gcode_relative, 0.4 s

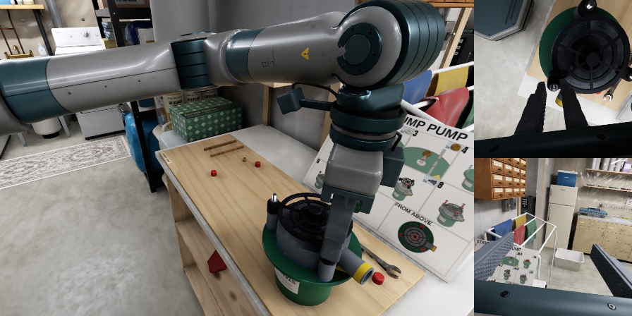R 520 -382 536, 98 19 -7, 18 -98 -3, 128. L 540 -150 206, 1 0 -100, 85 53 1, 23. Base. Camera 298 -293 491, 44 74 -50, 86 -52 -1

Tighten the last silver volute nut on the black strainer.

T2 G91 G1 X1.2 Y-0.5 Z0.1 A-0.3 B0.4 C47.2 S22.8
